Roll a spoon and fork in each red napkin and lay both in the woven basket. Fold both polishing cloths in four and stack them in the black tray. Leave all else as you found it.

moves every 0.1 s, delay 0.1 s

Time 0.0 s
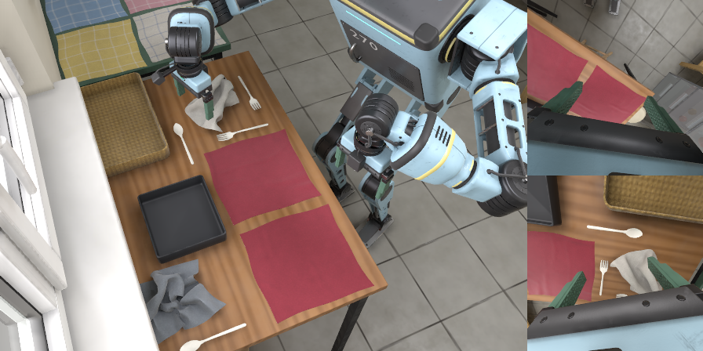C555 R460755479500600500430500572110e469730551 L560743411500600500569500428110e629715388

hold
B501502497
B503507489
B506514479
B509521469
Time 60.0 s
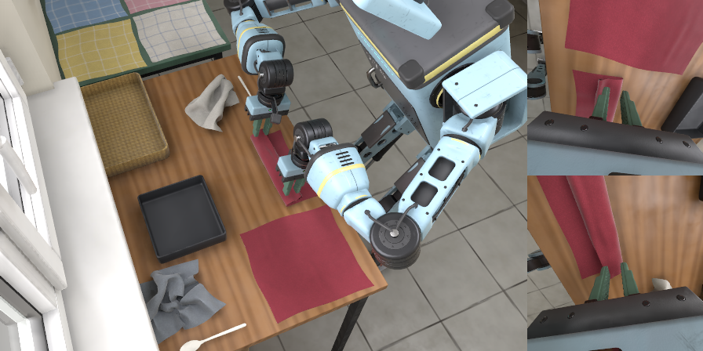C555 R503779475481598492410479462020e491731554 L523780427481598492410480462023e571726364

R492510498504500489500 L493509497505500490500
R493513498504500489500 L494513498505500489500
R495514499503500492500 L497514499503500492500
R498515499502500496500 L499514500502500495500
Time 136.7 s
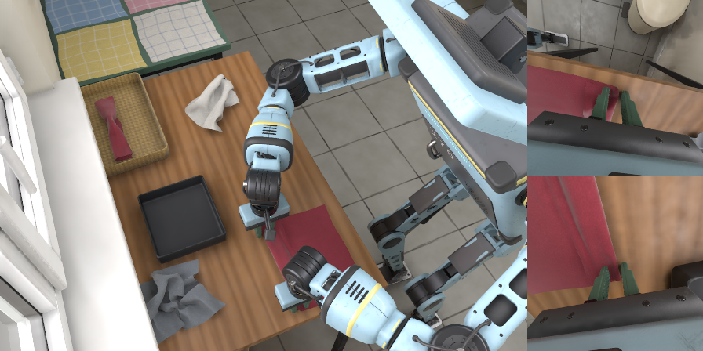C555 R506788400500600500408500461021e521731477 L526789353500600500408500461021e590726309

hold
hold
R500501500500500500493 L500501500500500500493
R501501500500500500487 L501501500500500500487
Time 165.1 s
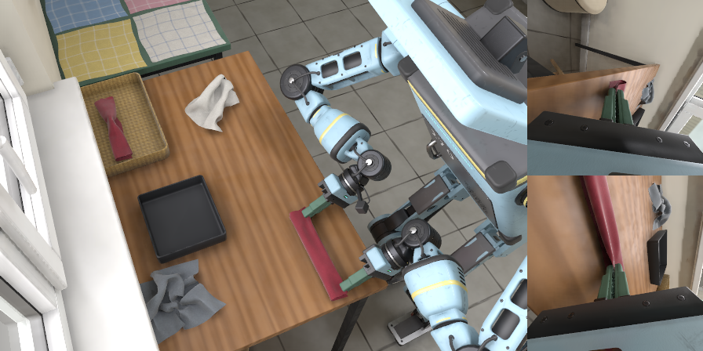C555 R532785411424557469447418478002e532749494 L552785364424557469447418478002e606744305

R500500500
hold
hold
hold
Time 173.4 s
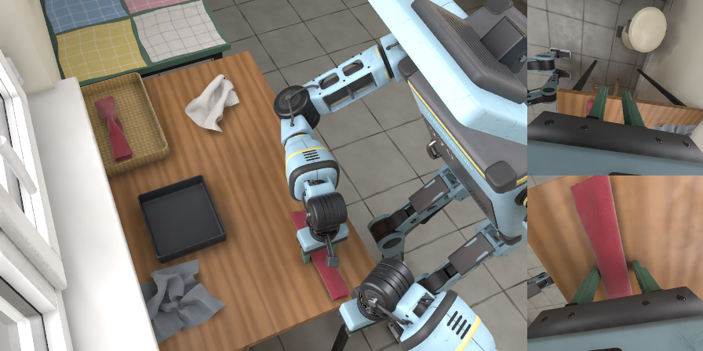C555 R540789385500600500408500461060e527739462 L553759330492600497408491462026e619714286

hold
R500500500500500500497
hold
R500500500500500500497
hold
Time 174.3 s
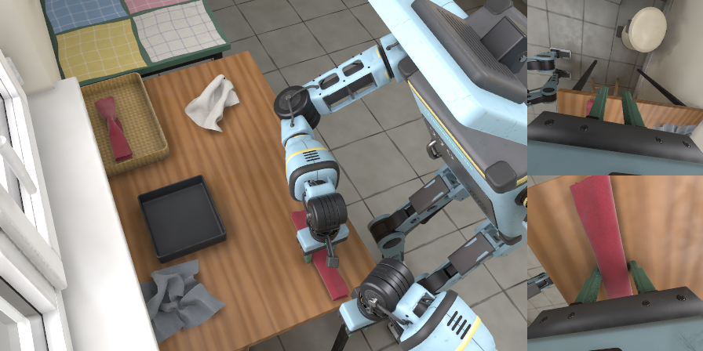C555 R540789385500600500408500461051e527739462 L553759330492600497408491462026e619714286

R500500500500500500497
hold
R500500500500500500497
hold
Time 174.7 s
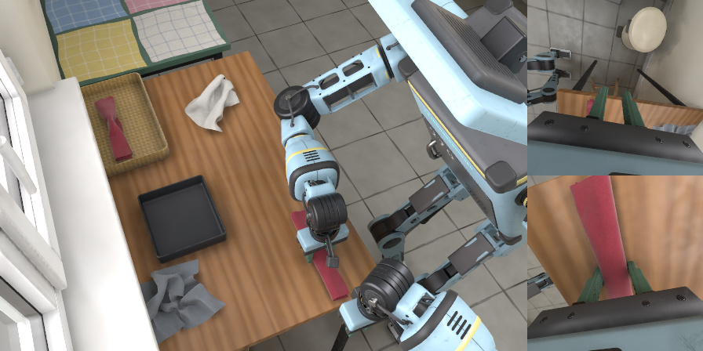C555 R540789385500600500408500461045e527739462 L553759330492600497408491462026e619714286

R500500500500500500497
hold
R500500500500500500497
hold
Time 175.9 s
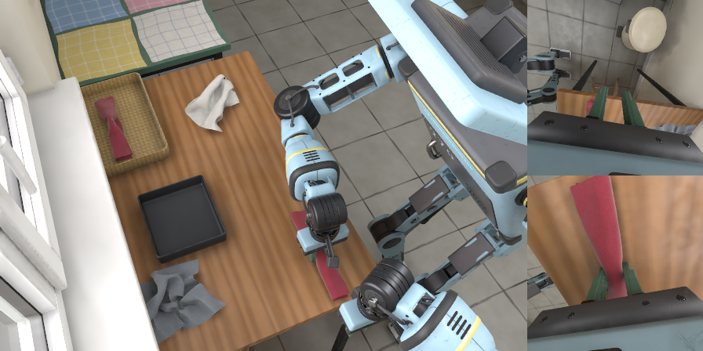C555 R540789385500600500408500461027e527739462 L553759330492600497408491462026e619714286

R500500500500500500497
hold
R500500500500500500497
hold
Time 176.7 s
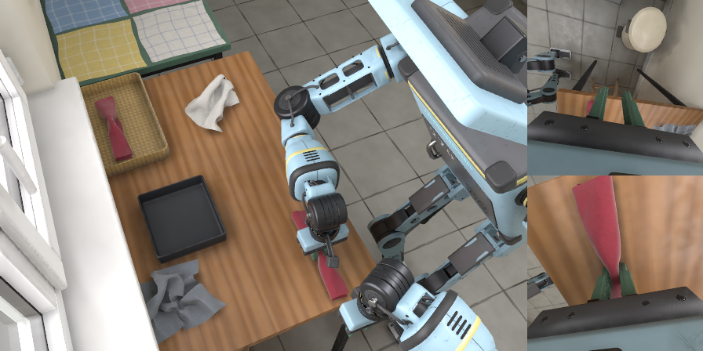C555 R540789385500600500408500461015e527739462 L553759330492600497408491462026e619714286

R500500500500500500497
hold
R500500500500500500497
hold
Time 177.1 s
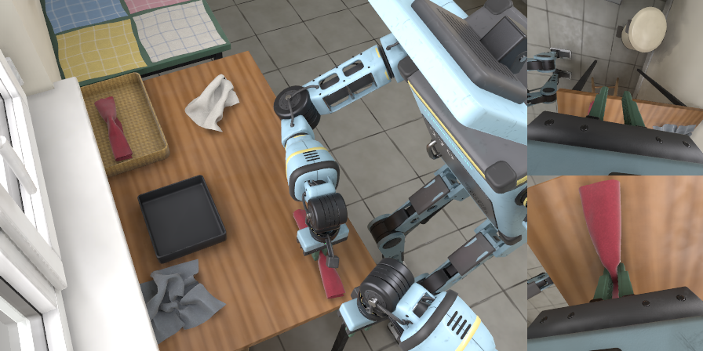C555 R540789385500600500408500461010e527739462 L553759330492600497408491462026e619714286

hold
hold
hold
hold
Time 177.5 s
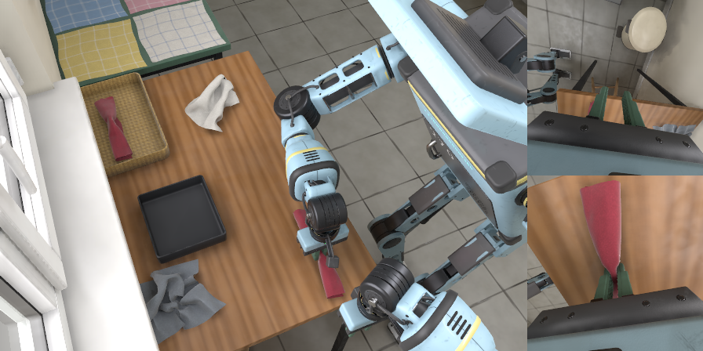C555 R540789385500600500408500461009e527739462 L553759330492600497408491462026e619714286

R500497500
R499492500
R499487500
R498484501
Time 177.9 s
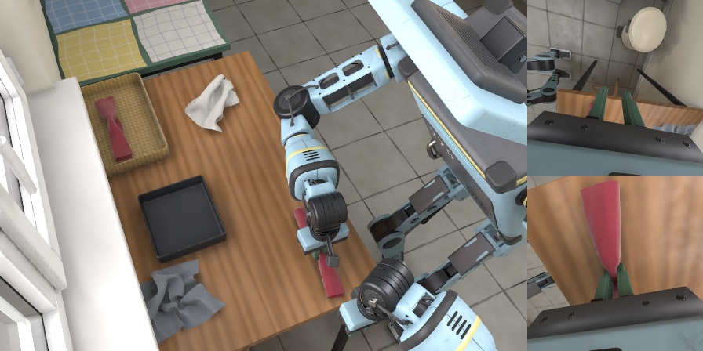C555 R540787385500600500408500461009e526738462 L553759330492600497408491462026e619714286

R497483502
R496483503
R493483505500500501500
R489483508499500502500
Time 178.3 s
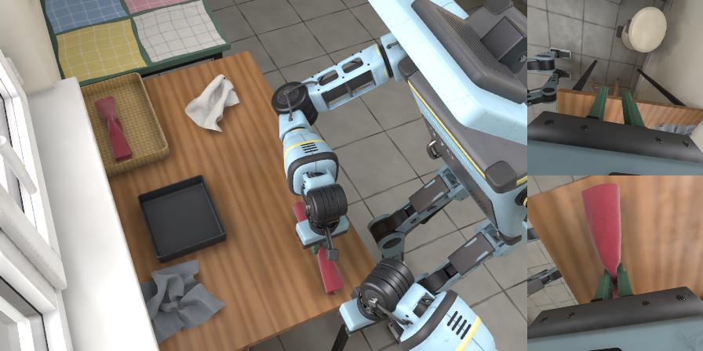C555 R539780385500600500408500461009e525735462 L553759330492600497408491462026e619714286

R484482513499500502500
R480483518499500502500e491487520
R475483522499500502500e491486525
R471483525499500503500e493487528
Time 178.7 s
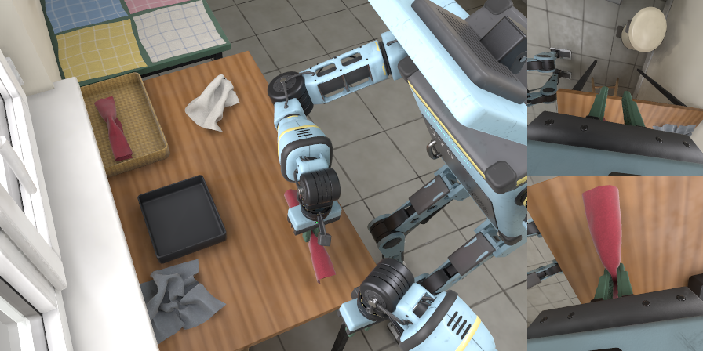C555 R532773391497600499408497461009e522731468 L553759330492600497408491462026e619714286

R467482529e494487532
R466483531499500502500e496487533
R470487527499500502500
R476490521
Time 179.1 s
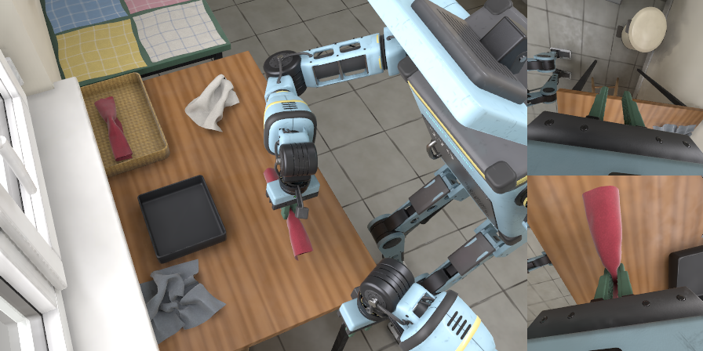C555 R519765403494600497408493461009e519725481 L553759330492600497408491462026e619714286

R487495512
R496497503500500501500
hold
hold
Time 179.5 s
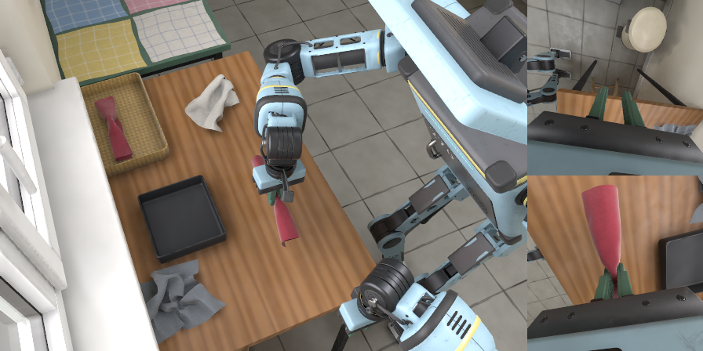C555 R512763408492600496408492461009e519723487 L553759330492600497408491462026e619714286

hold
hold
hold
hold
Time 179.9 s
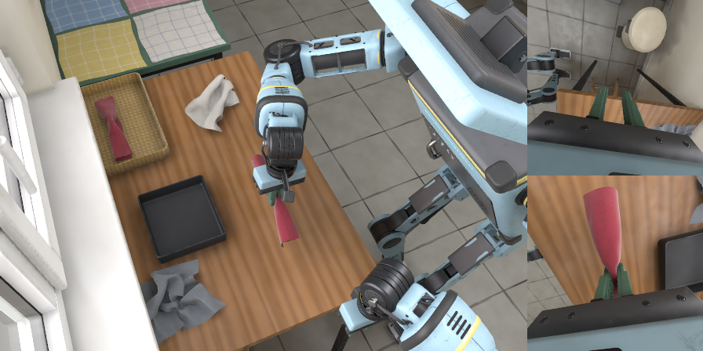C555 R512762408492600497408491461009e519723487 L553759330492600497408491462026e619714286

hold
hold
hold
hold
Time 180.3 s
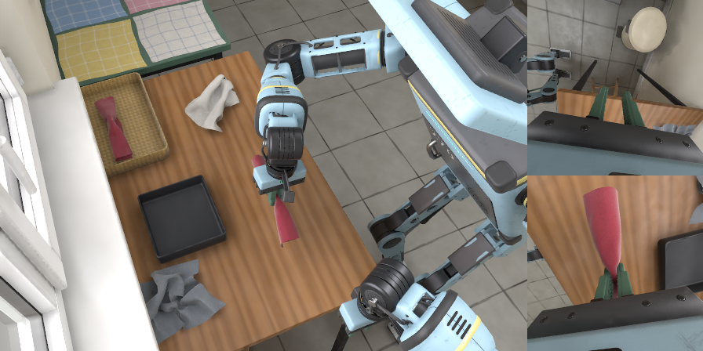C555 R512762408492600497408491461009e519723487 L553759330492600497408491462026e619714286

hold
hold
hold
hold
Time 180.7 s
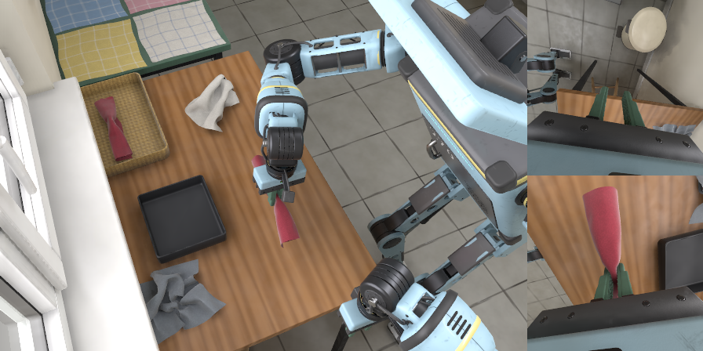C555 R512763408492600497408491461009e519723487 L553759330492600497408491462026e619714286

hold
hold
hold
hold
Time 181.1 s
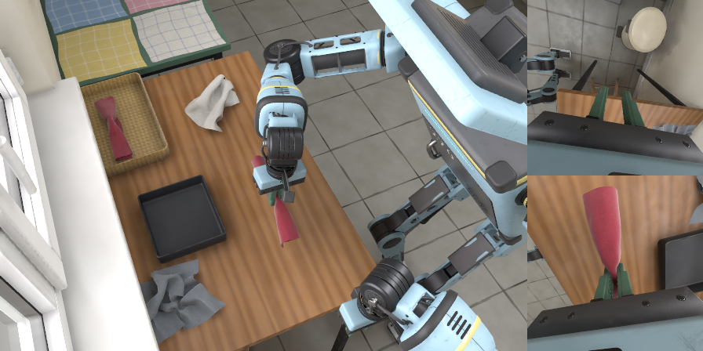C555 R512763408492600497408491461009e519723487 L553759330492600497408491462026e619714286

hold
hold
hold
hold
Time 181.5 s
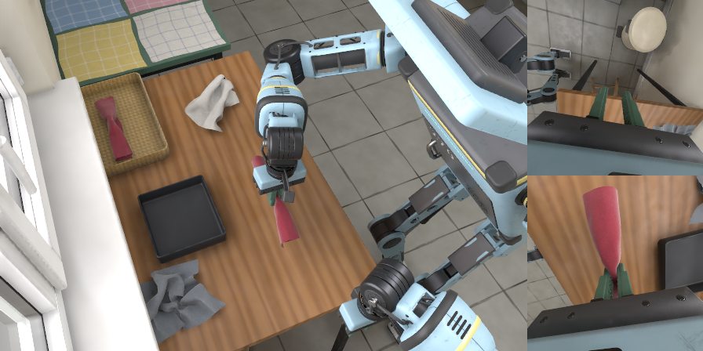C555 R512763408492600497408491461009e519723487 L553759330492600497408491462026e619714286

hold
hold
hold
hold
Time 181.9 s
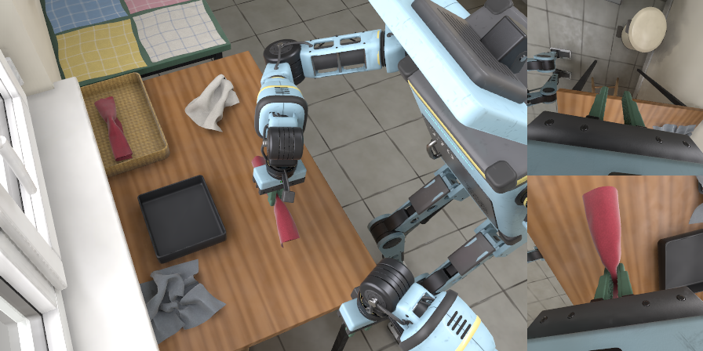C555 R512763408492600497408491461009e519723487 L553759330492600497408491462026e619714286

hold
hold
hold
hold
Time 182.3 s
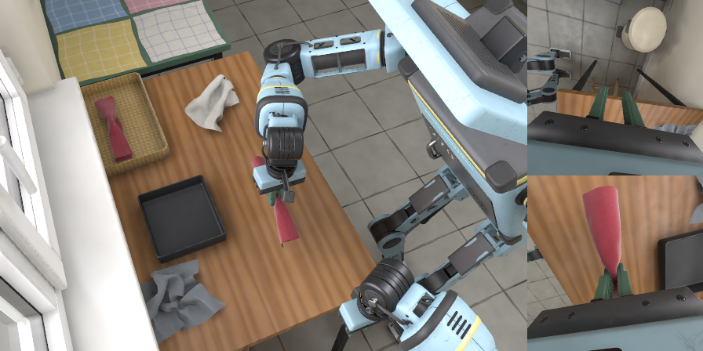C555 R512763408492600497408491461009e519723487 L553759330492600497408491462026e619714286

hold
hold
hold
hold
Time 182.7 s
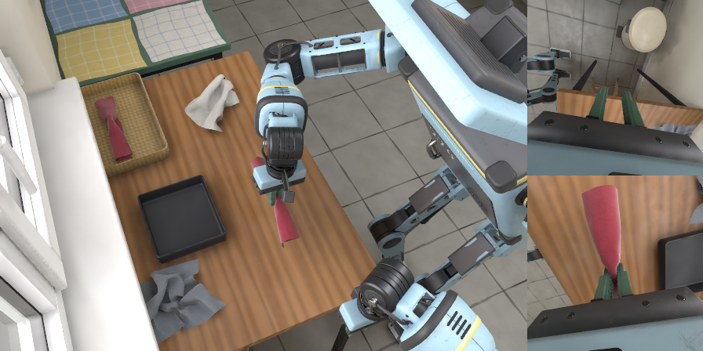C555 R512763408492600497408491461009e519723487 L553759330492600497408491462026e619714286

hold
hold
hold
hold
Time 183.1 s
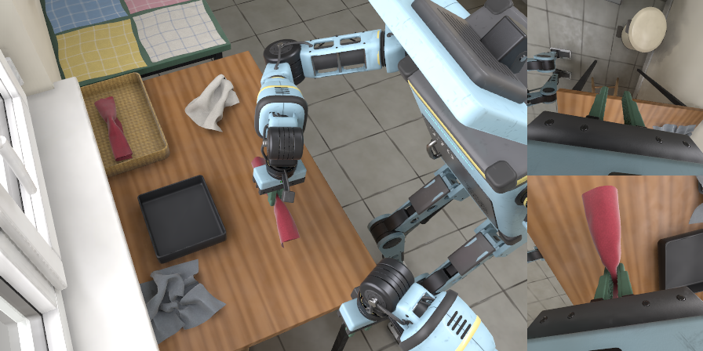C555 R512763408492600497408491461009e519723487 L553759330492600497408491462026e619714286

hold
hold
hold
hold
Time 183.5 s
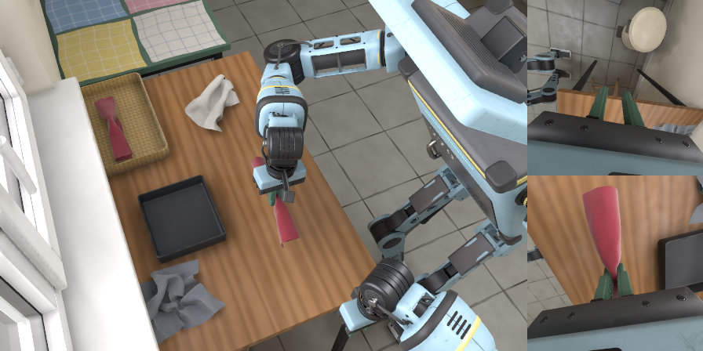C555 R512763408492600497408491461009e519723487 L553759330492600497408491462026e619714286

hold
hold
hold
hold
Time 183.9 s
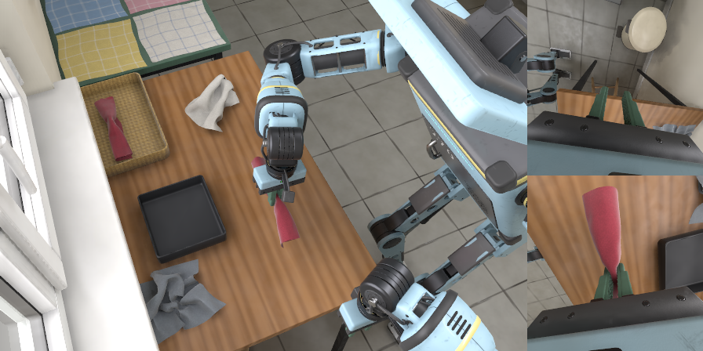C555 R512763408492600497408491461009e519723487 L553759330492600497408491462026e619714286

hold
B500499500
B500498500
B500497500
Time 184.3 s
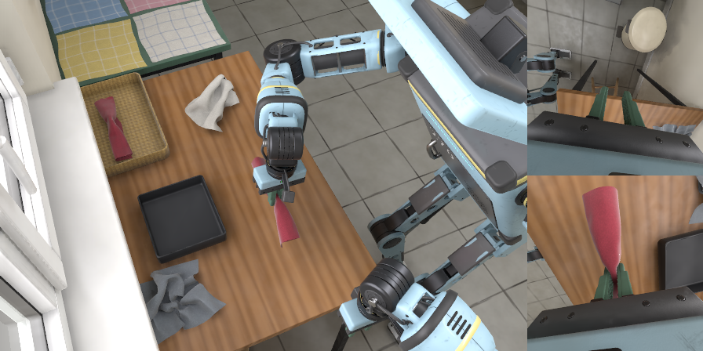C555 R512762408492600497408491461009e519723487 L553759330492600497408491462026e619714286

B500496500
B500496500
B500495500
B500494500
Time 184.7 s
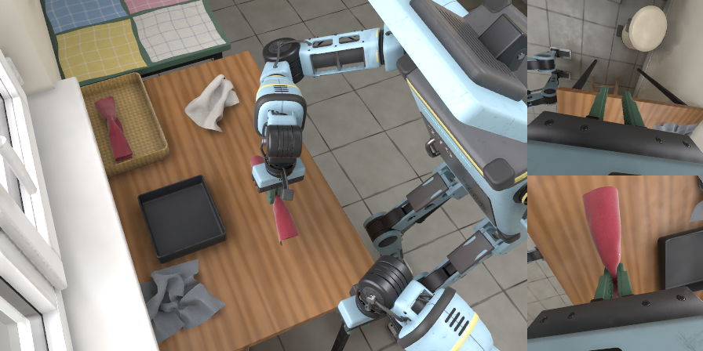C555 R512763410492600497408491461009e518723488 L552759332492600497408491462026e619714288

B500493500
B501493500
B501492500
B500492500
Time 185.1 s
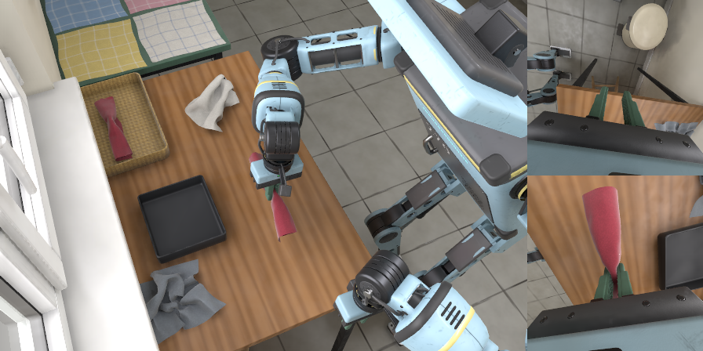C555 R511762412492600496408491461009e517723491 L551759334492600497408491462026e618714290

B500491500
R500500501 B500490500
B500490500
B500490500
